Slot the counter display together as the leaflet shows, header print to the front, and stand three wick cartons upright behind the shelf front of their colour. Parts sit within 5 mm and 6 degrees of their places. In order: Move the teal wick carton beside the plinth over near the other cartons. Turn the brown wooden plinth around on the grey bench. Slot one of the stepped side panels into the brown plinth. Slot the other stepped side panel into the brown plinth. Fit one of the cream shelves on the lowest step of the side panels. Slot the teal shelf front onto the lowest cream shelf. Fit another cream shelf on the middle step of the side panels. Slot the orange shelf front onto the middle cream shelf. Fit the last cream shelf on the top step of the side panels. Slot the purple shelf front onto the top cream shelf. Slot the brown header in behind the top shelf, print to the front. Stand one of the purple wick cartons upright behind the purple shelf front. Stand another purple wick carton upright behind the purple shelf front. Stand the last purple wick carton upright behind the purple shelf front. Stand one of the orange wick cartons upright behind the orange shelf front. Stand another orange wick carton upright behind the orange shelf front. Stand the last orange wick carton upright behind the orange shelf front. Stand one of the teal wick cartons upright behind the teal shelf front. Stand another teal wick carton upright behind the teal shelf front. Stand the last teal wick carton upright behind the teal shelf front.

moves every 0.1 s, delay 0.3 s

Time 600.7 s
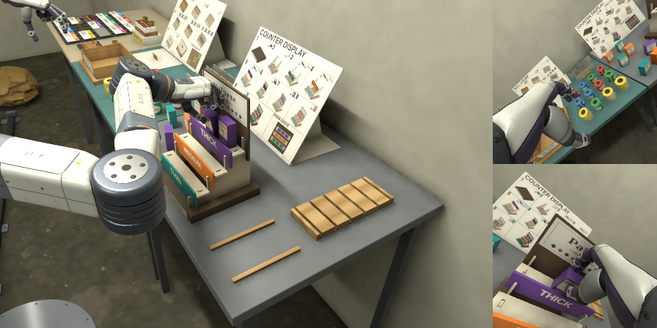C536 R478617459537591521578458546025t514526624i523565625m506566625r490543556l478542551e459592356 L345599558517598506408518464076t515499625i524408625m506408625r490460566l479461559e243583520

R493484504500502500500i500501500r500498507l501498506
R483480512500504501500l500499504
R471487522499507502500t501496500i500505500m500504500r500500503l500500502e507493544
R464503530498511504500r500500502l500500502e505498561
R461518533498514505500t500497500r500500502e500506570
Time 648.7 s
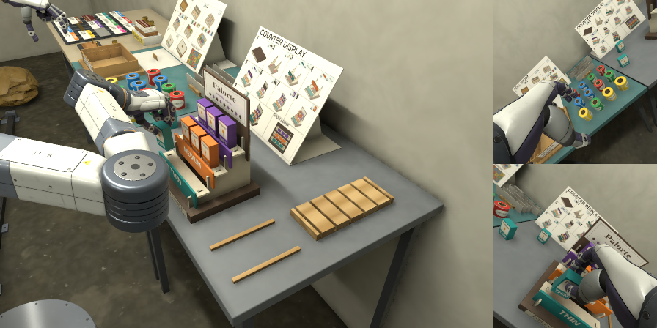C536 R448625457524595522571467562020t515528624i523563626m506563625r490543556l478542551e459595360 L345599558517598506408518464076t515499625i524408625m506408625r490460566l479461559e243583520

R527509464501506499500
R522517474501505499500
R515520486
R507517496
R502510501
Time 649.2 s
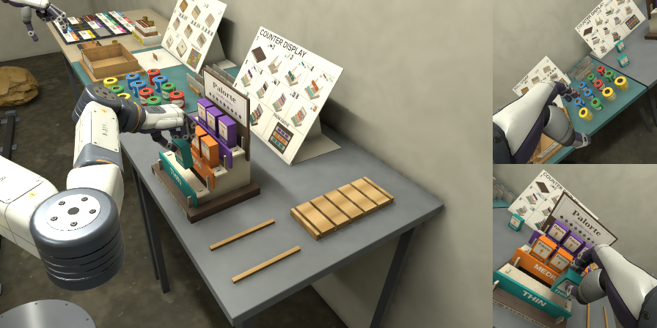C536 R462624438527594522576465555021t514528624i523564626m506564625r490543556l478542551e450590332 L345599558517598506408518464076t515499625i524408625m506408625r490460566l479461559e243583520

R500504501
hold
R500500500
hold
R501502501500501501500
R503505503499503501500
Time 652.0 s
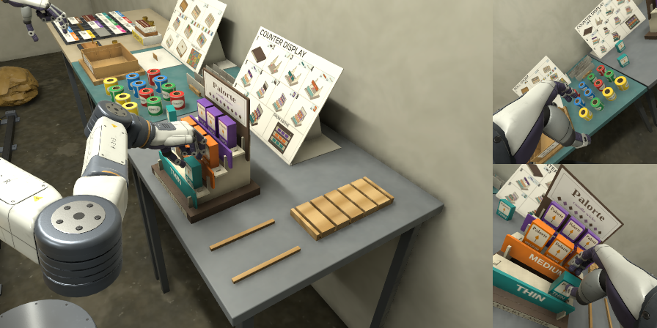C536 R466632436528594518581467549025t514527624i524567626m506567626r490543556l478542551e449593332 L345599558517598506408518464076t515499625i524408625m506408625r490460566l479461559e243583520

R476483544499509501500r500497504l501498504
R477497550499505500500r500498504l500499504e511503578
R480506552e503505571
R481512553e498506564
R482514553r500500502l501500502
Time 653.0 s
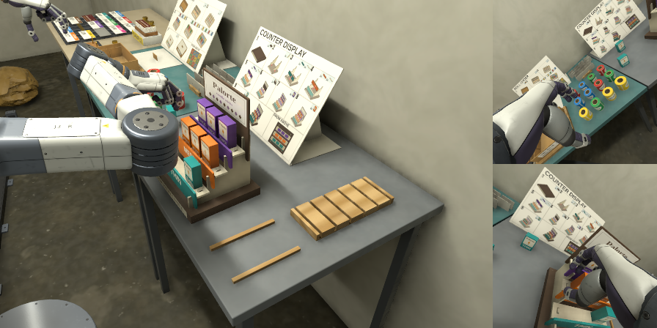C536 R447624479529595511589469535035t515522624i524572626m506572626r490540565l479539560e458595394 L345599558516598506408517464076t515499625i524408625m506408625r490460566l479461559e243583520

R492520552e477508541
R493520552e475507539
R494521552e473507537
R495522550e471506536
R496520547
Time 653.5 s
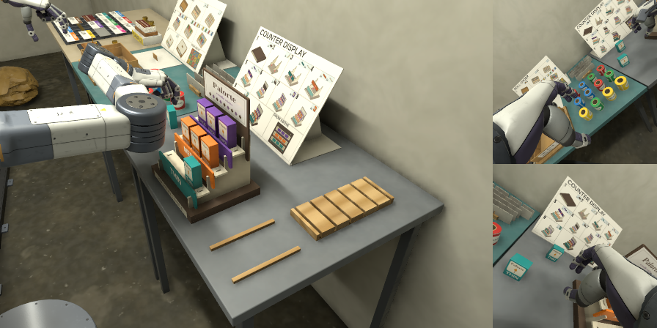C536 R441633505529595511589469535035t515522624i524572626m506572626r490540566l479539560e448599417 L345599558516598506408518464076t515499625i524408625m506408625r490460566l479461559e243583520

R497516538
R498511527
R499506515
hold
hold
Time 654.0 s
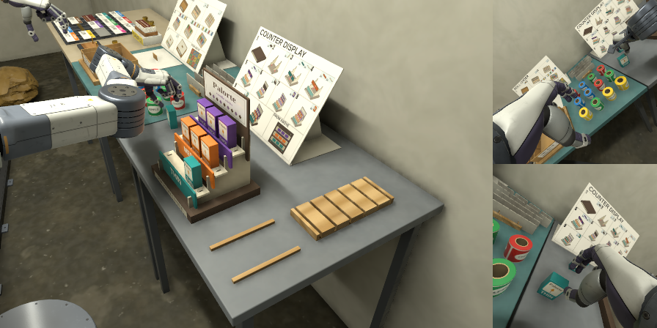C536 R439642527529595511589469535035t515522624i524572626m506572626r490540566l479539560e434602435 L345599558516598506408518464076t515499625i524408625m506408625r490460566l479461559e243583520

hold
hold
R501504501
R501509502
R501515502
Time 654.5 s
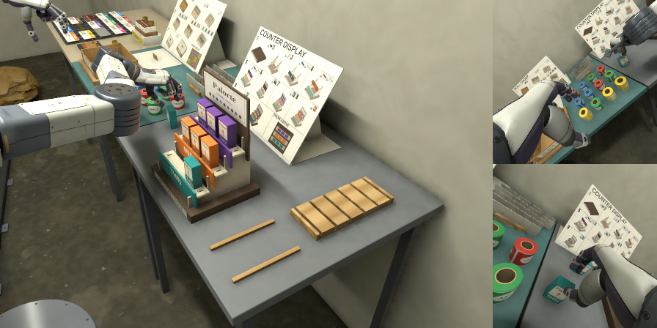C536 R438644530529595512588469535035t515522624i524572626m506572626r490540566l479539560e431602437 L345599558517598506408518464076t515499625i524408625m506408625r490460566l479461559e243583520

R500518502
R500516501
R500512500t500504501i500494500m500495500
R501506499
R500502498t500504500i500494500m500494500
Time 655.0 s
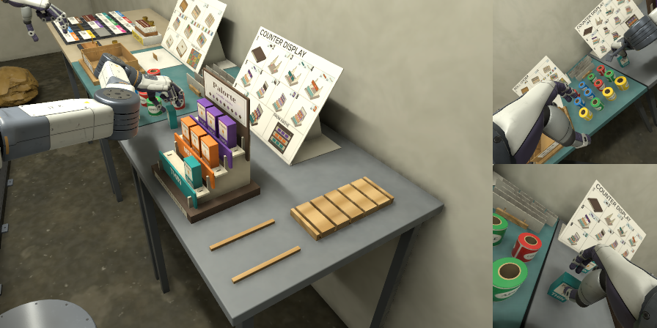C536 R439649531529595512589469535035t515522624i524572626m506572626r490540566l479539560e429605437 L345599558517598506408518464076t515499625i524408625m506408625r490460566l479461559e243583520

Rt500506500i500494500m500494500
Rt500506500i500494500m500494500
R501500500t499500500i500494500m500494500
Rt500504499i500497499m500498499
Rt501509497i499496498m500497498r500500498l500501498
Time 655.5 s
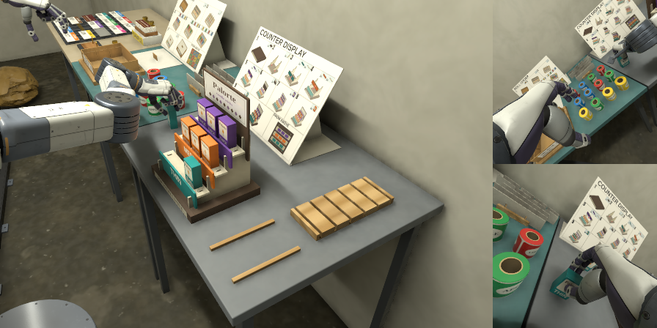C536 R439652531529595512588469535025t515526625i524565626m506566626r490540566l479539560e429607437 L345599558517598506408518464076t515499625i524408625m506408625r490460566l479461559e243583520

Rt501515496i499496498m500497498r500500497l500500497
Ri499495498m500496498l501500497
Ri499493498m500494498r500500497l501500497
R500497500r500500497
R500493500l500500498
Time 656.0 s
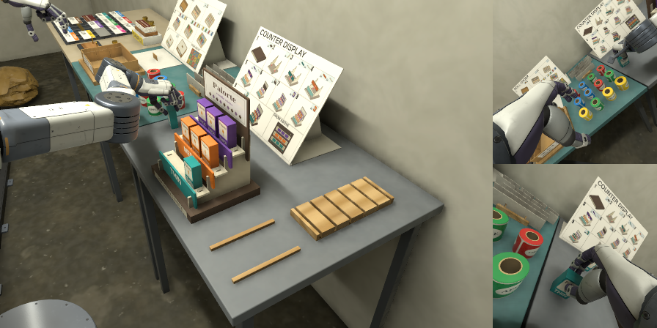C536 R439652531529595512589469535021t515528624i524563626m506564625r490540564l479539558e429607437 L345599558517598506408518464076t515499625i524408625m506408625r490460566l479461559e243583520

R500487500m500495498r500500497l500500498e503490501
R500483500
R500484500r500501497l500501498
R499488500
hold
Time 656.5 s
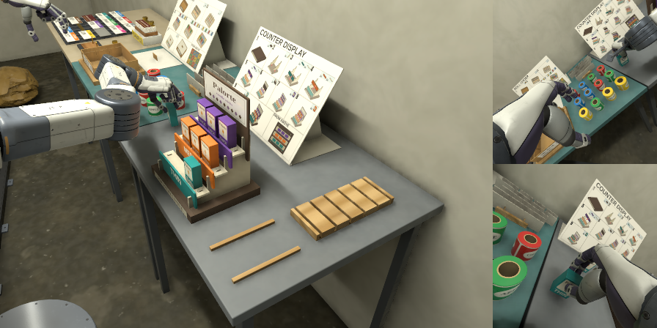C536 R439648531529595512588469535020t515528624i524563625m506563625r491540560l479539554e430605437 L345599558516598506408518464076t515499625i524408625m506408625r490460566l479461559e243583520

Rr499501498l500501498
R500500500
hold
Rt502513497r500502499l500501499
R501498497
R501496492
R502491483
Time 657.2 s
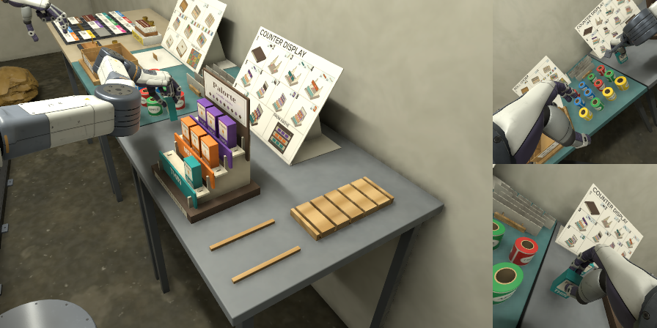C536 R439645531529595512588469535020t515528624i524563625m507563625r490541556l478541551e430603437 L345599558517598506408518464076t515499625i524408625m506408625r490460566l479461559e243583520

R502486472500499500500
R504481462
R504478455500498500500e531491466
R505476452500498500500e530490463
R505475451500498500500e528490461
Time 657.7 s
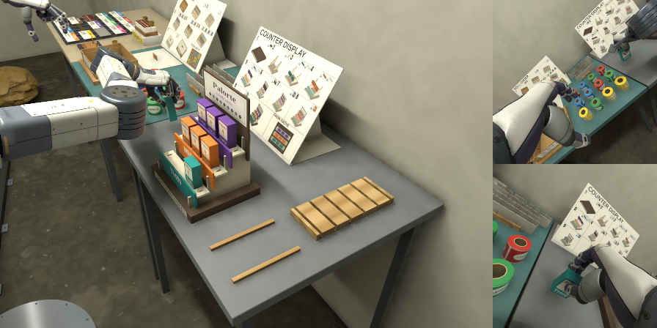C536 R440641524529595512588469535020t516528624i524563625m507563625r490543556l478542551e436602432 L345599558517598506408518464076t515499625i524408625m506408625r490460566l479461559e243583520

R504475451500498500500e524490462
R504476451499498500500e522490461
R506478450499498500500e520489459
R508481449499497499500
R509484448500496499500
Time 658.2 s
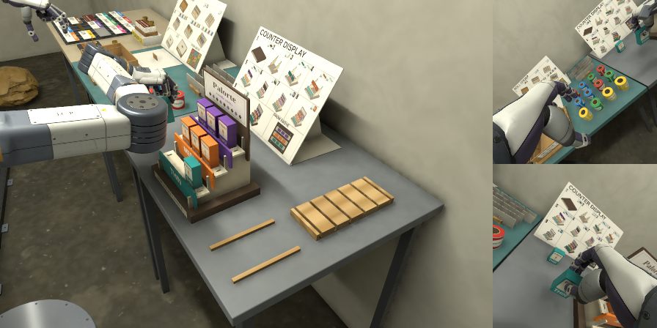C536 R442630501529595514587468538020t516528624i524563625m507563625r490543556l478542551e450598414 L345599558517598506408518464076t515499625i524408625m506408625r490460566l479461559e243583520

R511488447500495499500
R513493447500494499500e512494434
R515496447500493499500e506493429
R517500448500494499500e500494426
R520506449
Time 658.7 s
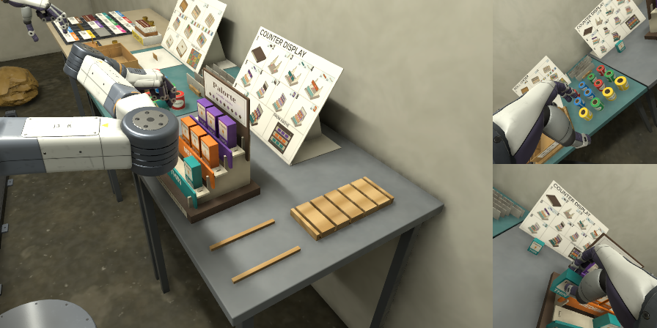C536 R445621478529594516584467542020t516528624i524563625m507563625r490543556l478542551e459594390 L345599558517598506408518464076t515499625i524408625m506408625r490460566l479461559e243583520

R520515458500498500500
R518522470
R513525483
R507521494
R503514500
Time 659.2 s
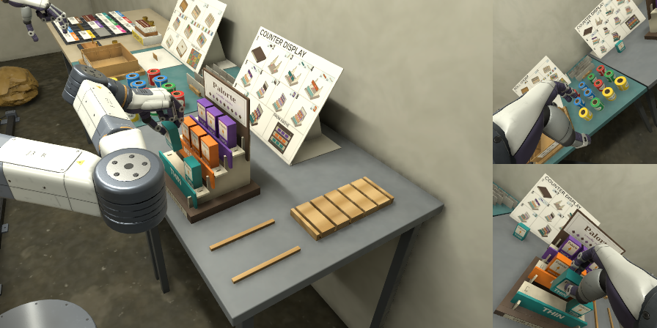C536 R455622450529594519580465549020t516528624i524563625m507563625r490543556l478542551e458593354 L345599558517598506408518464076t515499625i524408625m506408625r490460566l479461559e243583520

R501506501
hold
hold
R502504501499500500500
R503509502499499501500
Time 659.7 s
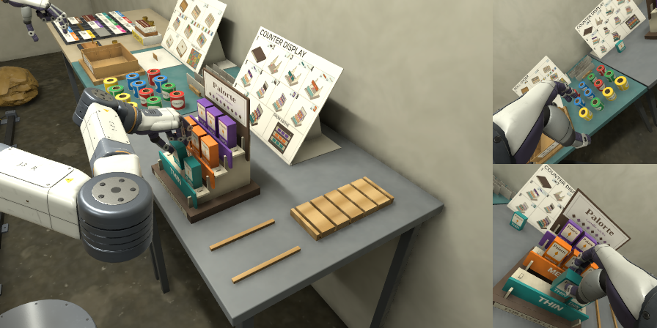C536 R458631446529594519579465550020t516528624i524563625m507563625r490543556l478542551e456595346 L345599558517598506408518464076t515499625i524408625m506408625r490460566l479461559e243583520

R502513502499499501500
R501513501
R500510501
R500507500
hold
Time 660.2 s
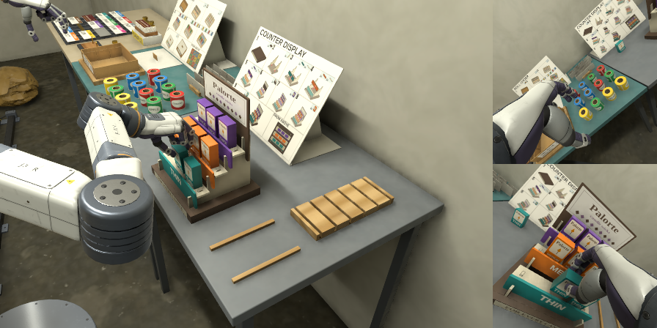C536 R459634446528594518579466551020t516528624i524563625m507563625r490543556l478542551e456596346 L345599558517598506408518464076t515499625i524408625m506408625r490460566l479461559e243583520

R500501500
hold
hold
Rt500507498i500497499m500498499
Rt500499500i500499500m500499500
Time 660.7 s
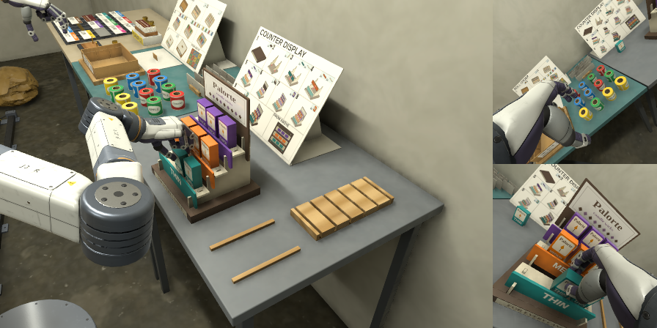C536 R459637447528594518579466551020t516528624i524563625m507563625r490543556l478542551e456597347 L345599558517598506408518464076t515499625i524408625m506408625r490460566l479461559e243583520

Rt500498500i500502500m500502500
Rt500497500i500503500m500503500
hold
Rt500498500m500502500
R500497500t500501500i500502500m500502500r500498504l500499503
R500491500t500501500
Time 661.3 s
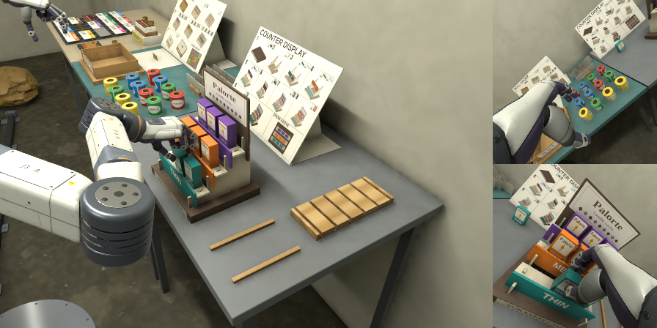C536 R459637447528594518579466551025t515526625i524565625m507565625r490543556l478542551e456598347 L345599558517598506408518464076t515499625i524408625m506408625r490460566l479461559e243583520

R497481503r500498507l501498506e503491505
R492471509r500499505l500499503e506489516
R485467519t500496500i500504500m500504500r500499504l500500503e510490531
R481468530r500500502l501499503e512491546
R484476541r500500502
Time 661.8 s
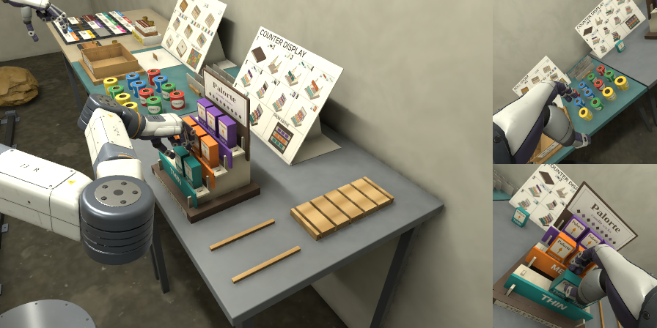C536 R459635447528594518579466551028t515525624i524568625m507568625r490541559l478541553e456596347 L345599558517598506408518464076t515499625i524408625m506408625r490460566l479461559e243583520

R492488550499501501500t500499500r500500502l501499503
R499498555r500500502
R503503556l500500501
R506506555
R508508554e493501545
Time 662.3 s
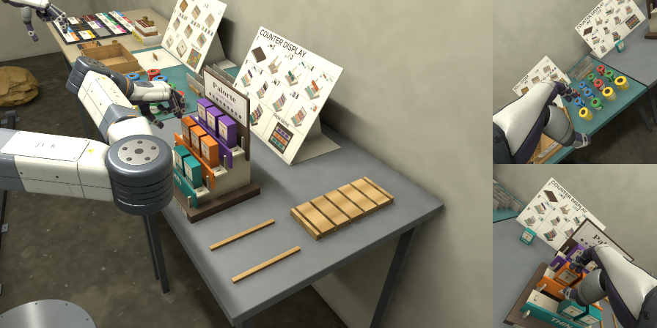C536 R452621463528594518580467551035t515522624i524572625m507572625r490540565l479539559e461593370 L345599558516598506408518464076t515499625i524408625m506408625r490460566l479461559e243583520

R512511553
R515514551501500500500
R519519548
R522523546
R525525543500501500500e487507529
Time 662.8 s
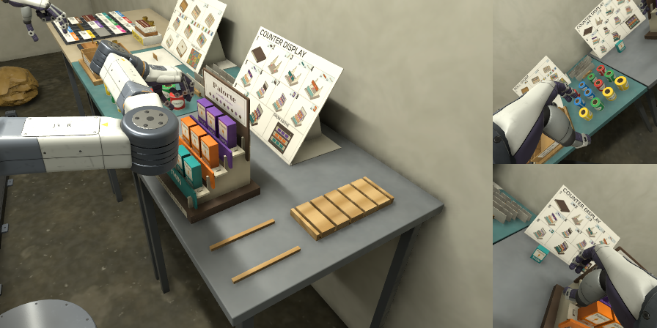C536 R455623491527595517580468551035t515522624i524572625m507572625r490540566l479539560e458594395 L345599558516598506408518464076t515499625i524408625m506408625r490460566l479461559e243583520

R527527542e485507530
R527527538501500500500e484509529
R526527534e483511528
R521521527e485507523
R515514518
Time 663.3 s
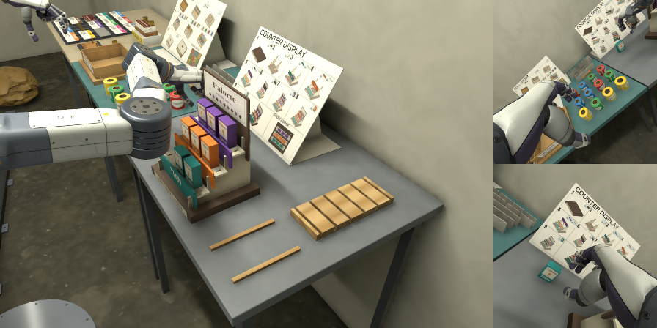C536 R466634514527595516581469550035t515522624i524572625m507572625r490540566l479539560e451598412 L345599558516598506408518464076t515499625i524408625m506408625r490460566l479461559e243583520

R509508510
hold
hold
hold
R501504501
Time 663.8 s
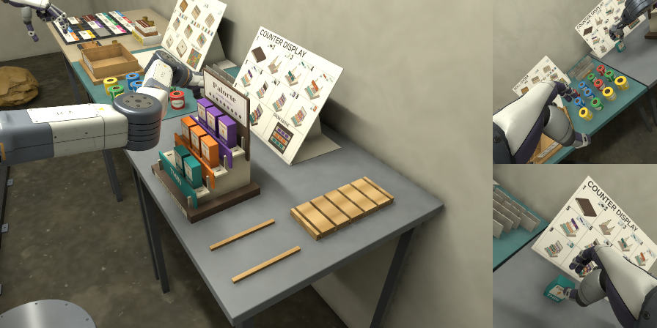C536 R474643526526595516581469550035t515522624i524572625m507572625r490540566l479539560e444601422 L345599558516598506408518464076t515499625i524408625m506408625r490460566l479461559e243583520

R501509502500501500500
R500515502
R500519502
R500517501
R501512500t500505500i500495500m500495500
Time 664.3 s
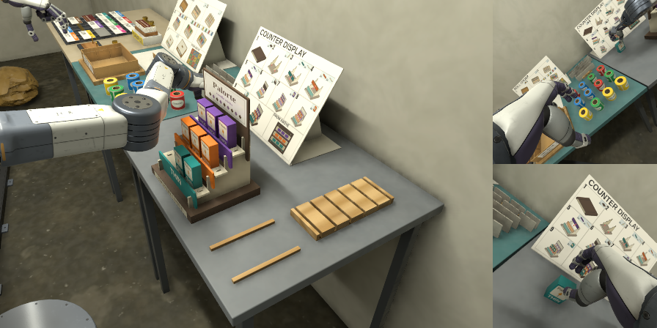C536 R475645527527595517581469550035t515522624i524572625m507572625r490540566l479539560e444602423 L345599558517598506408518464076t515499625i524408625m506408625r490460566l479461559e243583520

R501506499
R501502498t500505500i500495500m500495500
Rt500505500i500494500m500495500
Rt500504500i500494500m500495500
Rt499500500i500494500m500495500
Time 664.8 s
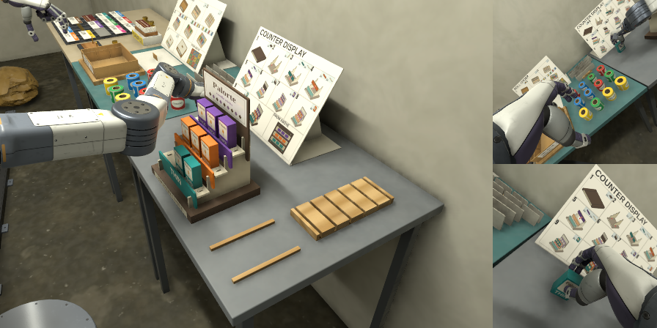C536 R475652527527595517581469549029t515525624i524568626m507568625r490540566l479539560e442606423 L345599558517598506408518464076t515499625i524408625m506408625r490460566l479461559e243583520

Rt500504499i499498499m499499499
Rt500509498i499497499m499498499r500500498l500500498
Rt501515496i499496498m499497498r500500497
Rl501500497
Ri499493498m500494498r500500497l501501497
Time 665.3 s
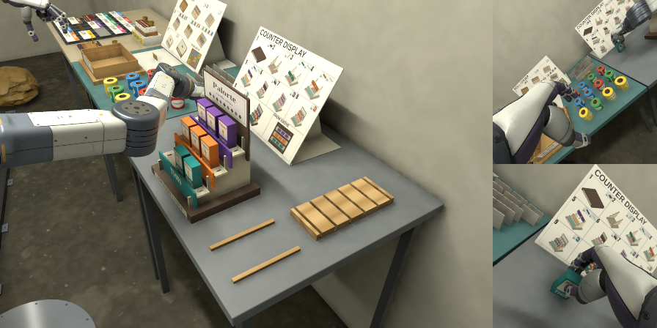C536 R475652527527595517581469549023t515526625i524563626m507564626r490540566l479539560e442606423 L345599558517598506408518464076t515499625i524408625m506408625r490460566l479461559e243583520

R500497500r500500497
R500493500r500500497l500500498
R500486500r500500497l500500498
R500483500
R500484500r500501497l500501498
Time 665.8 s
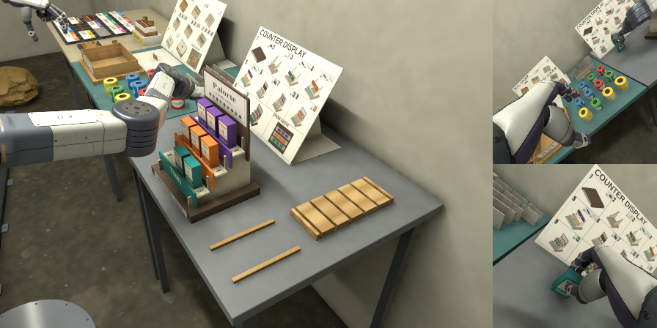C536 R475652527527595517581469549020t515529624i524564625m506564625r490540562l479540556e442606423 L345599558517598506408518464076t515499625i524408625m506408625r490460566l479461559e243583520

R500489500
R500494500
Rr499501498l500501498e501495501
hold
hold
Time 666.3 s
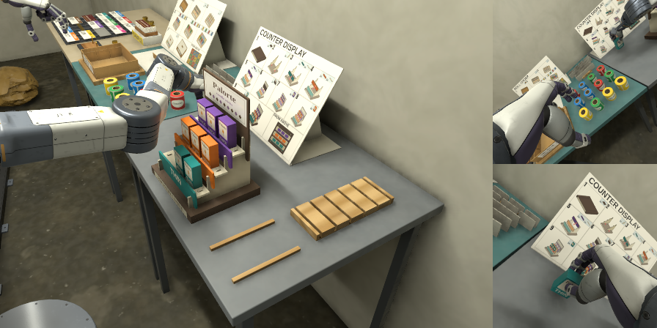C536 R475645527527595517581469549020t515528624i524563625m506564625r490541558l479540553e444603423 L345599558517598506408518464076t515499625i524408625m506408625r490460566l479461559e243583520

R500500500r500502499
R498498498
R496496493
R491491486
R484484477
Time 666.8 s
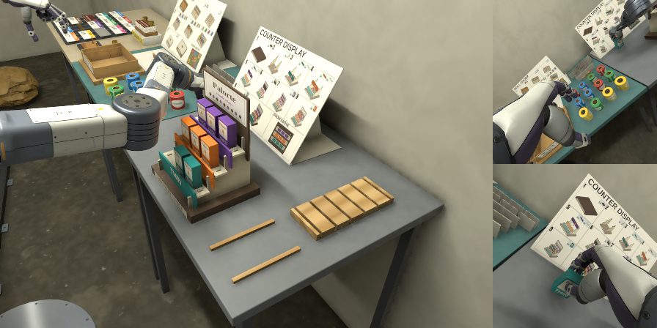C536 R475645527527595517581469549020t515528624i524563625m506564625r490542556l478541551e444602423 L345599558517598506408518464076t515499625i524408625m506408625r490460566l479461559e243583520

R478478469
R475475463e518490471
R473475460e517488470
R473475459
R474475458
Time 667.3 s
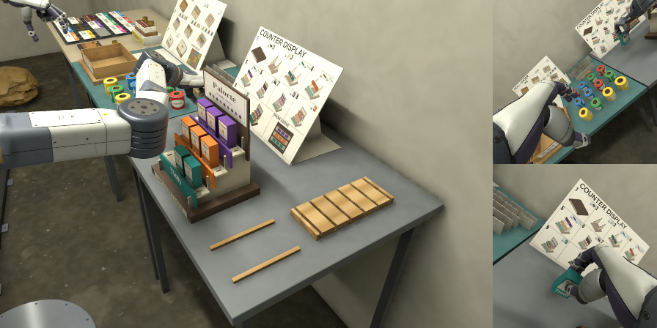C536 R468637516527595517581468549020t515528624i524563625m506564625r490543556l478541551e449601415 L345599558517598506408518464076t515499625i524408625m506408625r490460566l479461559e243583520

R475476457
R477479454499500500500e510492471
R479482452500500499500e510491468
R481484450500499499500e509493465
R482487448500499499500e507494464
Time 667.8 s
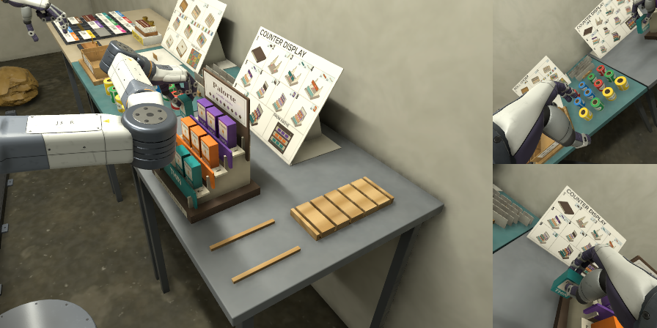C536 R455625495527595517581468549020t515528624i524563625m506564625r490543556l478541551e456596400 L345599558517598506408518464076t515499625i524408625m506408625r490460566l479461559e243583520

R488493448500499499500e505496460
R497503448500500499500e504499452
R504515454
R508525466500500500500
R508527482
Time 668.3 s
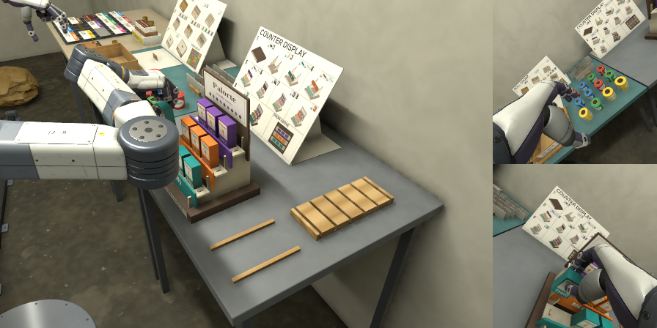C536 R447619470529594519579465550020t515528624i524563625m506564625r490543556l478541551e460593382 L345599558517598506408518464076t515499625i524408625m506408625r490460566l479461559e242583520

R506523493
R503514499
R501506501
hold
hold
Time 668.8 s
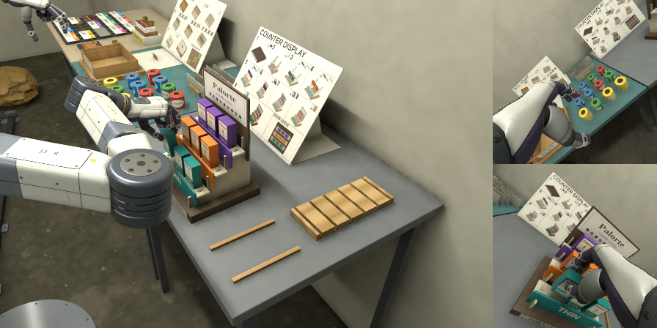C536 R450629458529594519579465550020t515528624i524563625m506564625r490543556l478541551e460597365 L345599558517598506408518464076t515499625i524408625m506408625r490460566l479461559e243583520

hold
R501504501
R502508502499500500500
R502513502
R501513501
R501512500
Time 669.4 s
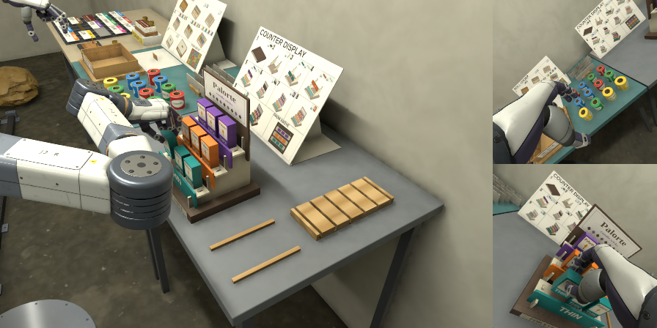C536 R451631458529594519579465550020t515528624i524563625m506564625r490543556l478541551e460598364 L345599558517598506408518464076t515499625i524408625m506408625r490460566l479461559e243583520

R500507500
R500503500
hold
R500501500
hold
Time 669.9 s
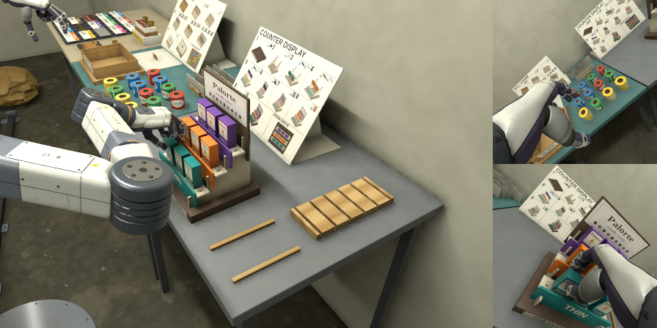C536 R451637459529594518579465550020t515528624i524563625m506564625r490543556l478541551e459601365 L345599558517598506408518464076t515499625i524408625m506408625r490460566l479461559e243583520

hold
Rt501506499i499497499m500497499
Rt500499500i500499500m500499500
Rt500498500i500502500m500502500
Rt500497500i500503500m500503500
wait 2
R500497500t500501500i500502500m500501500r500498504l500500502
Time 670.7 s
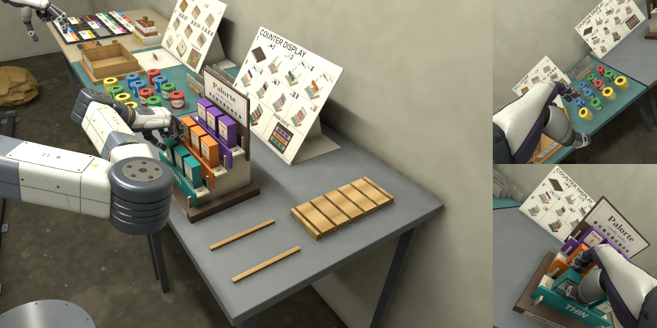C536 R451637459529594518579465550023t515527624i524564626m506564625r490543556l478541551e459601365 L345599558517598506408518464076t515499625i524408625m506408625r490460566l479461559e243583520

R500491500t500501500i500501500r500499503l500499503
R496482500r500498507l501498506e502490504
R489473501r500500504e504486509
R478466502t500488500i500512500m500512500r500500504l500500503e504486520
R467465503t500476500i500524500m500524500r500500502l500500502e503488533
